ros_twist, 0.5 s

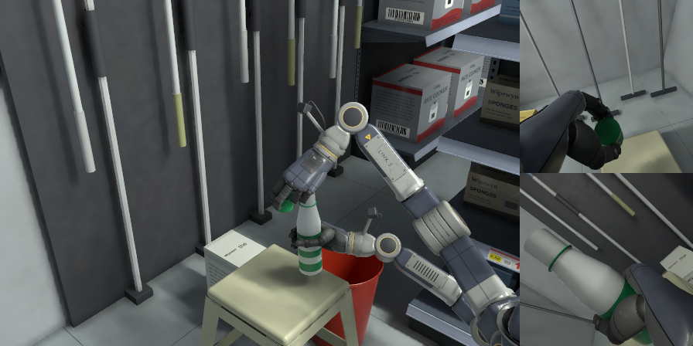R 674 126 606, 40 92 2, 92 -40 2, 13, tips 16 24 122, 17 59 123, 4 46 122, -11 55 119, -28 65 108. L 641 209 781, 43 4 -90, 9 -100 0, 35, tips 16 -20 124, 24 -70 126, 7 -72 125, -10 -43 56, -22 -42 51. Camera -23 996 1415, 60 -64 -48, -74 -67 -2

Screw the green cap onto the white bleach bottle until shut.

right_twist: {linear: {x: -0.001, y: 0.194, z: -0.021}, angular: {x: -0.01, y: -0.07, z: 0.36}}
right_gripper: {position: 0.000}
right_thumb: {thumb_x: 0.000, thumb_y: 0.000, thumb_z: 0.000}
right_index: {index_x: 0.000, index_y: 0.000, index_z: 0.000}
right_middle: {middle_x: 0.000, middle_y: 0.000, middle_z: 0.000}
right_ring: {ring_x: 0.000, ring_y: 0.000, ring_z: 0.000}
right_little: {little_x: 0.000, little_y: 0.000, little_z: 0.000}
left_twist: {linear: {x: 0.000, y: 0.001, z: 0.000}, angular: {x: 0.00, y: 0.00, z: 0.00}}
left_gripper: {position: 0.020}
left_thumb: {thumb_x: 0.000, thumb_y: 0.000, thumb_z: 0.000}
left_index: {index_x: 0.000, index_y: 0.000, index_z: 0.000}
left_middle: {middle_x: 0.000, middle_y: 0.000, middle_z: 0.000}
left_ring: {ring_x: 0.000, ring_y: 0.000, ring_z: 0.000}
left_little: {little_x: 0.000, little_y: 0.000, little_z: 0.000}
